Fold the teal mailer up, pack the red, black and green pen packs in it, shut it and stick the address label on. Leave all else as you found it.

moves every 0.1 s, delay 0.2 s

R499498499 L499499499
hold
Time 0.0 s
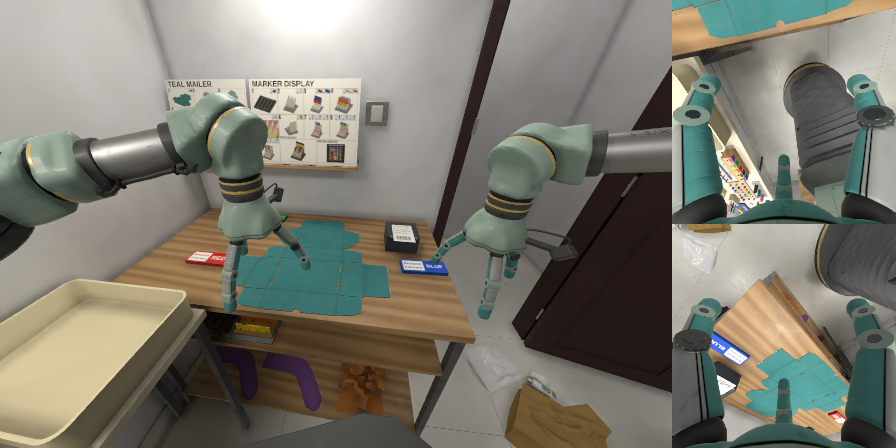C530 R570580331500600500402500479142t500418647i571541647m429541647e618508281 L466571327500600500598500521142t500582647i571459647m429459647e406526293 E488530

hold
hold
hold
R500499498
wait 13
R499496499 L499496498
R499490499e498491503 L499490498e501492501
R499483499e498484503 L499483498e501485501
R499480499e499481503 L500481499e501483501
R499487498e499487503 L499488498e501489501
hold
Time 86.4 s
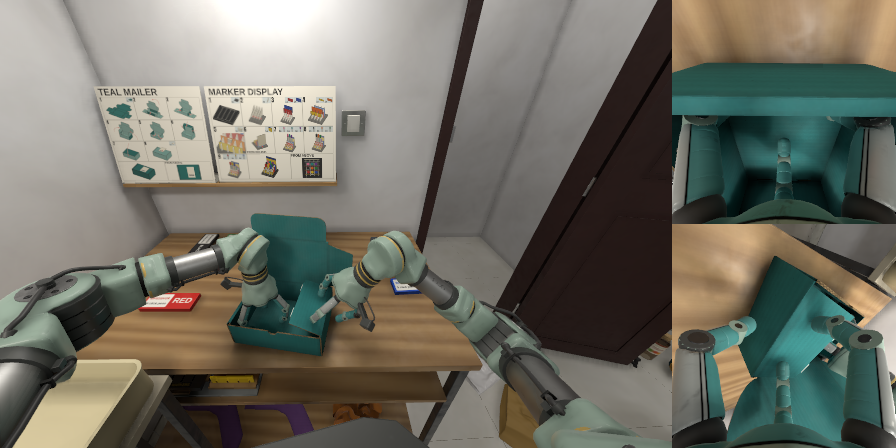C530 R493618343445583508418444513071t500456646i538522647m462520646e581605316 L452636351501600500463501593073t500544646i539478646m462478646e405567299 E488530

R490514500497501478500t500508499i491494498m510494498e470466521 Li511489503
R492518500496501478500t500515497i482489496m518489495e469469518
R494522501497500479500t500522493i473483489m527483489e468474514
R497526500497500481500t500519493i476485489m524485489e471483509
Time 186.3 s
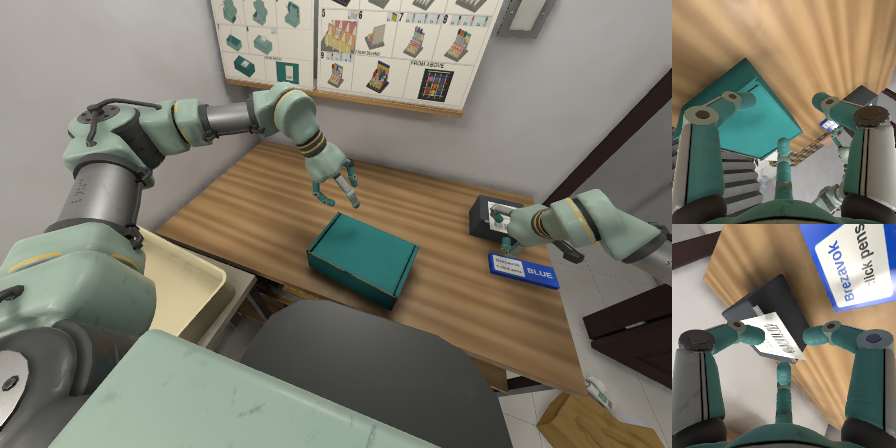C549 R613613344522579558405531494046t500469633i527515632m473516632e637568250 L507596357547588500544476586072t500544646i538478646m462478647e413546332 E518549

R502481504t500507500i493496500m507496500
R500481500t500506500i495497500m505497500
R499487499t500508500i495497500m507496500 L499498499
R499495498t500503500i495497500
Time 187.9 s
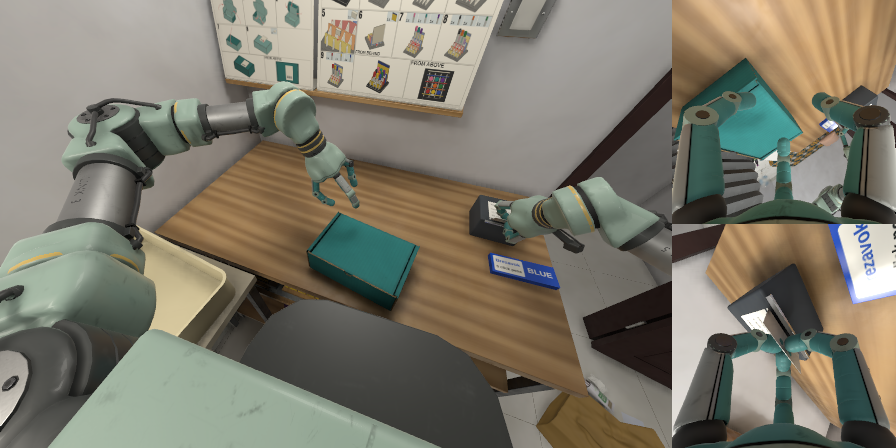C549 R614610347521579558405531493002t500490633i509505634m492504633e637567252 L507596357547588500544476586072t500544646i538478646m462478647e413546332 E518549

R501480503
R501469504
R501461503i493496495
R498456503
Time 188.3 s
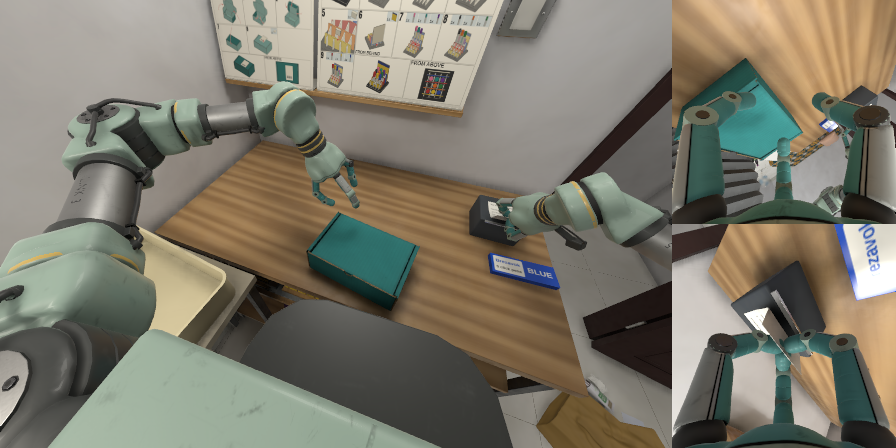C549 R614607348522579558405531493000t500491632i508504633m493503632e637565253 L507596357547588500544477586072t500544646i538478646m462478647e413546332 E518549

R492456501
R475466497500502500500
R458477493
R446489490500503500500e486482528
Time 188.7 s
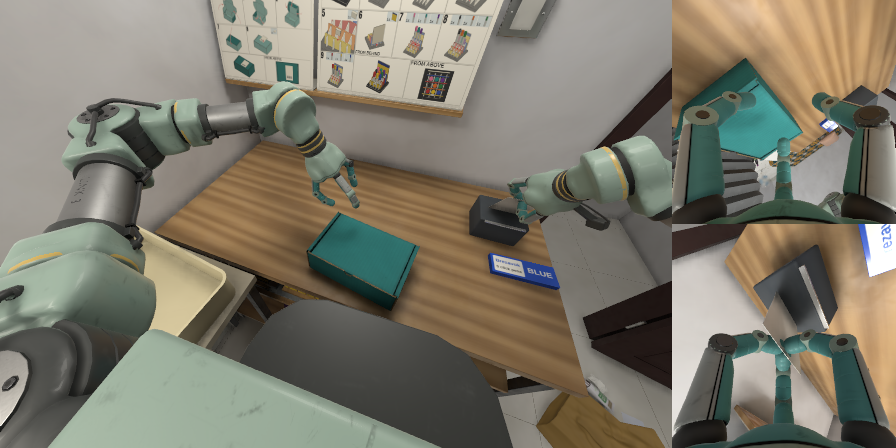C549 R613592349521579558405531493000t500492632i507504632m494503632e636558256 L507596357547588500544476586072t500544646i538478646m462478647e413546332 E518549

R442494489500503500500e482478530
R441497488500503500500e478470532
R440497488500503500500e473464534
R441497488500503500500e468463535
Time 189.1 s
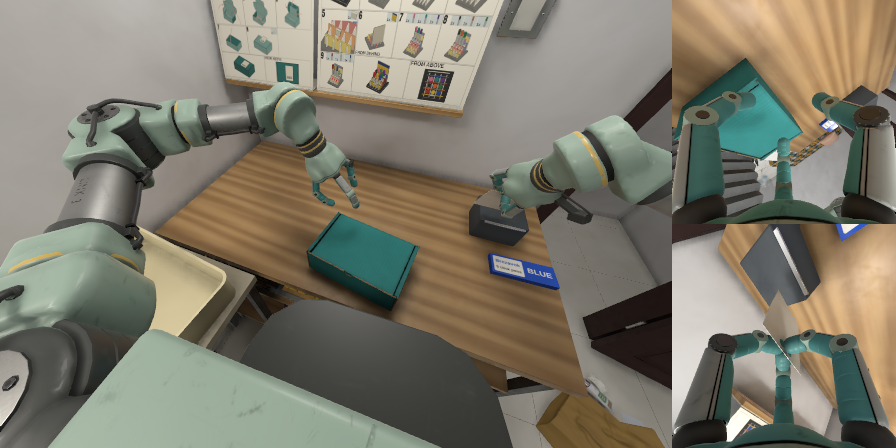C549 R596587346524579557405531497000t500492632i507504632m494503632e632551264 L507597357547588500544477586072t500544646i538478646m462478647e413546332 E518549

R441496488499503500500e463464536
R442497487499503500500e459470536
R441498487500503500500e454471535
R441498488500503500500e450476534
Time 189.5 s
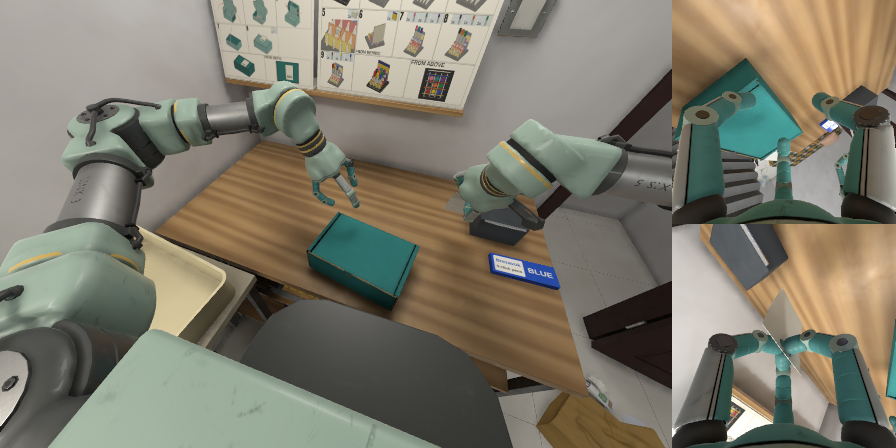C549 R574585342526578556405531501000t500492632i507504632m494503632e621536277 L507596357547588500544477586072t500544646i538478646m462478647e413546332 E518549

R442497488500503501500e447483532
R442497488500504501500e446489530
R442497488
R442497488500503500500
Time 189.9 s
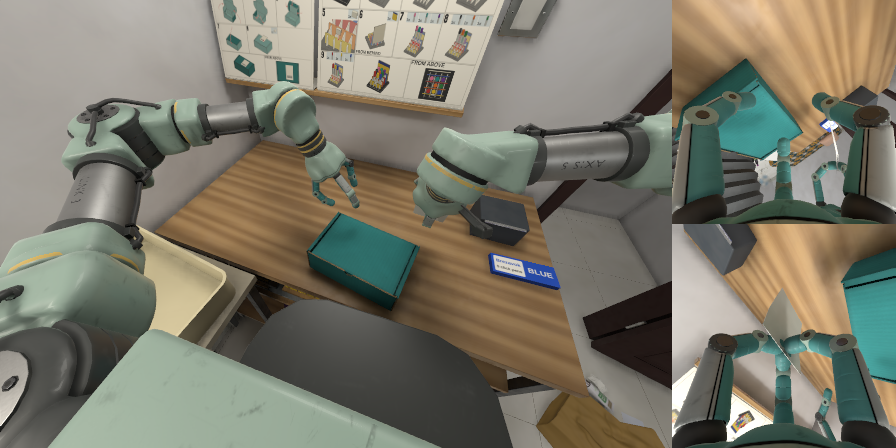C549 R552585338529578555405531505000t500492632i507504632m494503632e602526289 L507596357547588500544477586072t500544646i538478646m462478647e414546332 E518549

R446497488499503500500
R463498491
hold
hold
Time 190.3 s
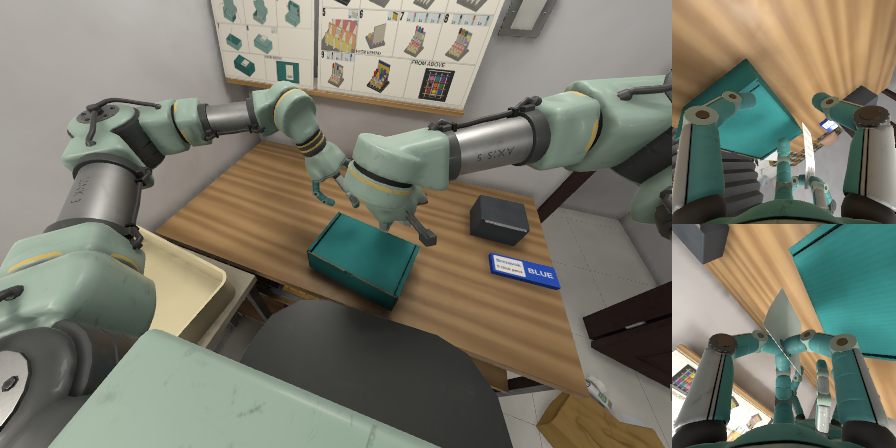C549 R530584333531579553405531509000t500492632i507504632m494503632e580523298 L507596357547588500544477586072t500544646i538478646m462478647e414546332 E518549

hold
hold
hold
hold
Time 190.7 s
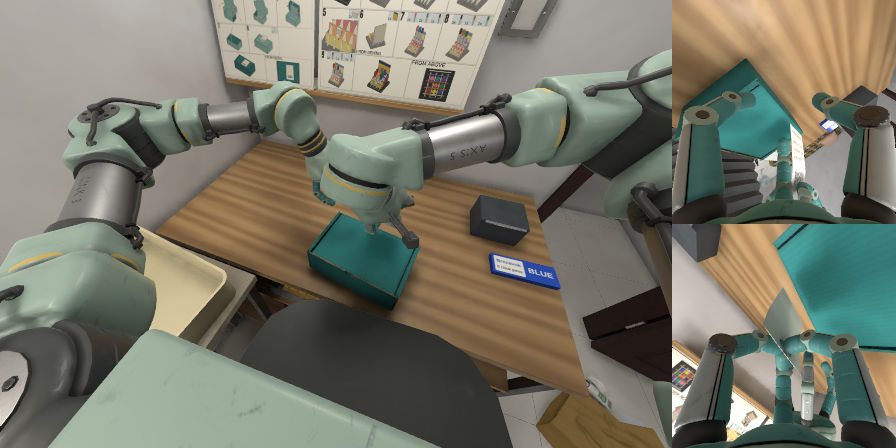C549 R526584332531579553405531509000t500492632i507504632m494503632e576523300 L507596357547588500544477586072t500544646i538478646m462478647e414546332 E518549

R496516492
R493534485
R488545477
R486543474 L504499497
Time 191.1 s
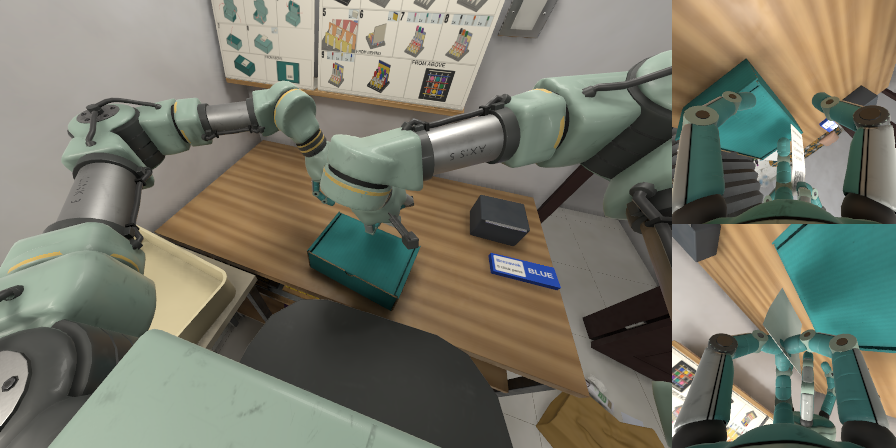C549 R526586332531579553405531509000t500492632i507504632m494503632e576524300 L507596357547588500544476586072t500544646i538478646m462478647e414546332 E518549

R487538475 L516501487
R490532480i495497497m505498497 L531503475e522500509
R495518489t500501500i498499499m502499499 L541504468e532500512
R500505497t500499500i501500500m499500500 L544504466e536500512
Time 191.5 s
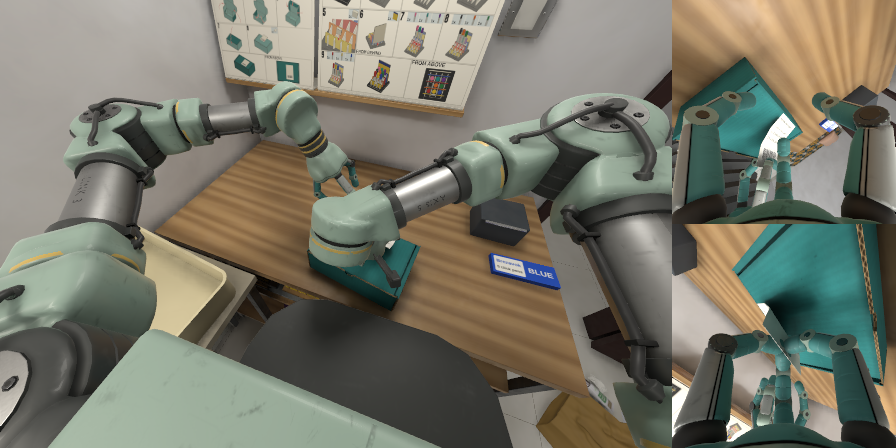C549 R521602323531579553405531509000t500492632i507504632m494503632e568534304 L509596355547588500544476586072t500544646i538478646m462478647e415546332 E518549

R503496502t500498500i502501500m498501500 L544505466e537500511
R503495503t500496500i503502500m497502500 L542507467e540505510
Rt500495500i504502500m496502500 L537512471e536507508
Rt500494500i507504500m493505500 L529519475e531514506
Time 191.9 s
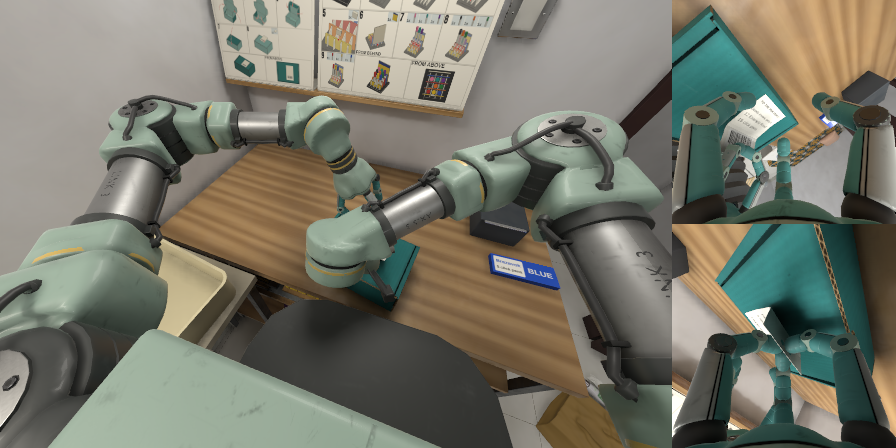C549 R520607321531579553405531509002t500490632i508505633m493503633e566538305 L525599344547588500544477586072t500544646i538478646m462478647e427546337 E518549

R501499499t500495500i507504499 L517522483e519516504
Ri507503499 L508518492e509515503
Rt500498501i505502500 L502511497e503508499
Li503497502
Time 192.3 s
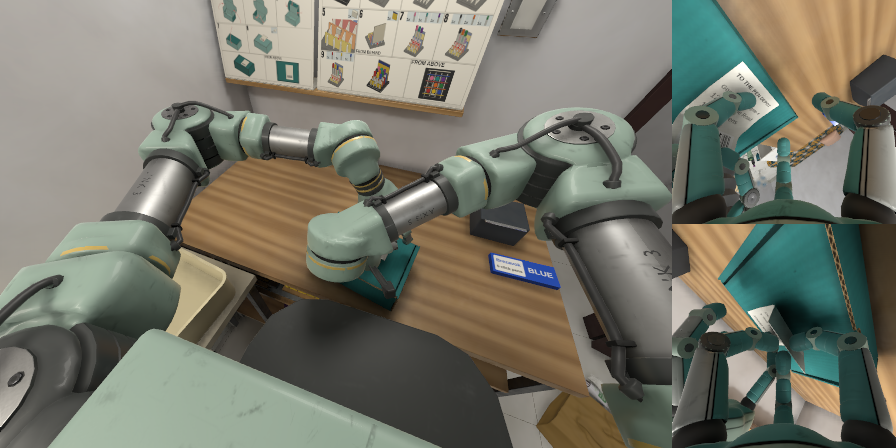C549 R520606322531579553405531509015t500484632i514508632m487507632e566537305 L536605335547588500544477587072t500544646i537479646m462478647e439549339 E518549

Li507495503
Ri499500500 Li510493504
Li512492504
Ri498499501 Li514491504
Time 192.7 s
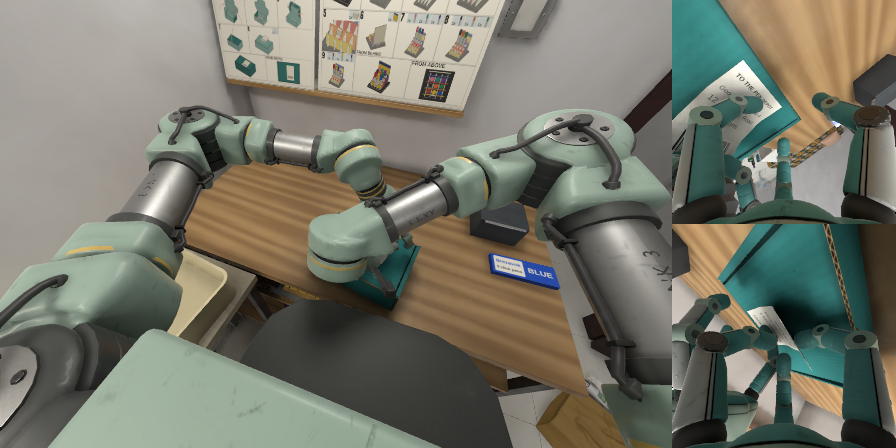C549 R520606323531579553405531509021t500482633i519510632m485508632e567537306 L537607335547589500545476586066t500544646i531483644m462478647e440550340 E518549

Li515490504
Ri498498501 Li517489504
Li518489504
Ri498498500 Li519488503
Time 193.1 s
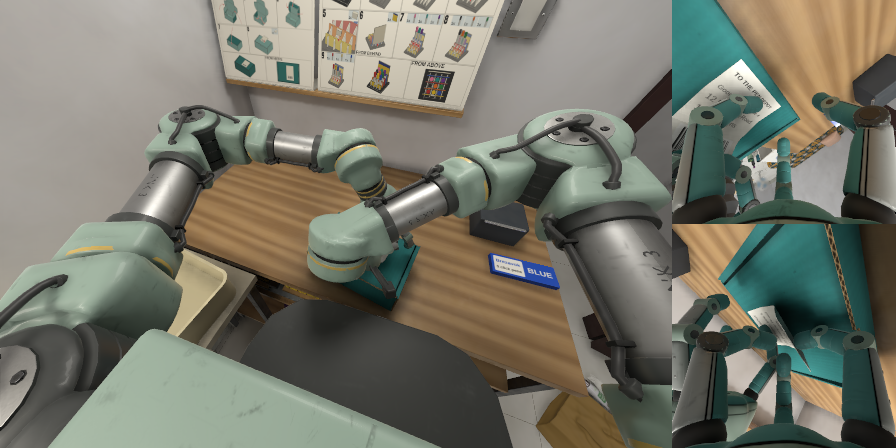C549 R520606323531579553405531509021t500482633i517510633m485508632e567537306 L537607335547589500545476586067t500544646i531482645m462478647e440550340 E518549

Li520487503
Ri499499499 Li522486503
Li523486502
R501499500 Li524485502
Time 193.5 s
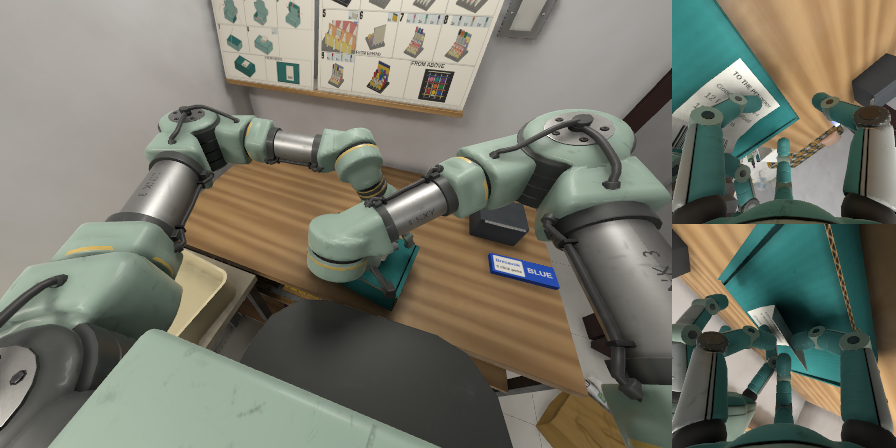C549 R520606323531579553405531509019t500482633i515509633m485508632e567537306 L537606335547588501545476586067t500544646i532482645m462478647e440550340 E518549

R502499500 Li525485501
Ri501500500 Li526484501
Li527483501
Li528483501
